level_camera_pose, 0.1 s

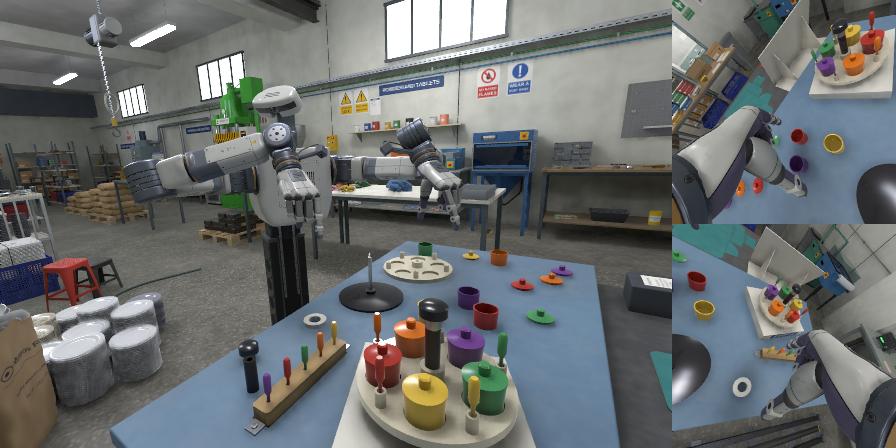R -72 178 719, 0 100 0, 47 0 -88, 72, tips 15 -12 123, 16 105 124, 6 44 75, -10 40 67, -21 39 59. L 235 179 755, 0 100 0, -47 0 88, 72, tips 15 12 123, 15 -106 124, 6 -44 75, -10 -40 67, -21 -39 59. Base. Camera 416, -1 23 97, 100 5 0
R482545430500600500547500412072t500500500i500500500m500500500r500500500l500500500 L559545439500600500453500588072t500500500i500500500m500500500r500500500l500500500 B500500500

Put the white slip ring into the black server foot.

R482550430505600503547500412067t500507501i500493501l499500501 Lm501501501r500500499l499500501
